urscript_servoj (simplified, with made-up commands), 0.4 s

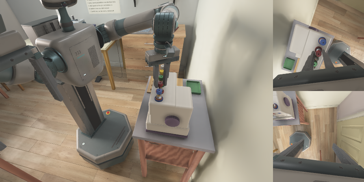R joints -2 123 30 107 -50 102 -149, 405 -447 472, 0 0 -100, 0 -100 0, 128. L joints 106 13 -87 91 -74 95 -148, 571 -24 298, 0 0 -100, -74 -67 0, 32. Torso joints 624. Base. Camera 710 -507 693, -37 66 -66, 90 43 -7
right: servoj([-0.0430, 2.1405, 0.5212, 1.8708, -0.8755, 1.7772, -2.5981])
right: rq_move(0)
left: servoj([1.8498, 0.2203, -1.5266, 1.5953, -1.2943, 1.6665, -2.5825])
left: rq_move(190)
set_torso([0.624])
set_base([0.000, 0.000, 0.0000])

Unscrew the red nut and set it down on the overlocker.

left: servoj([1.8750, 0.2216, -1.5627, 1.5963, -1.2722, 1.6339, -2.1488])
left: rq_move(223)
set_base([0.000, 0.000, 0.0001])
